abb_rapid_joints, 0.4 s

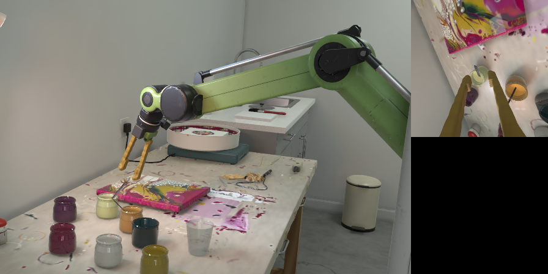R joints -69 52 108 -1 66 80, 416 969 152, 15 38 -91, -16 -90 -40, 39. Torso joints 179. Camera -985 313 574, 94 28 -19, 30 -95 6
MoveAbsJ [-69.3,52.1,108.0,-1.2,65.6,80.4], vmax, fine, tool0;
g_MoveTo 39.2;
Set_torso [178.6];

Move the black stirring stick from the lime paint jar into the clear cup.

MoveAbsJ [-69.1,53.8,107.9,-1.1,65.6,80.2], vmax, fine, tool0;
